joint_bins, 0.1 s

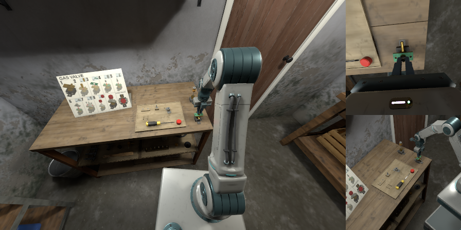R joints -7 31 -8 107 5 43 -15, 551 6 86, 0 -1 -100, 20 -98 1, 10. Torso joints 524. Camera 1 156 691, 64 4 -77, 7 -100 0

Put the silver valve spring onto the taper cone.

128 128 128 128 128 127 128 15 128
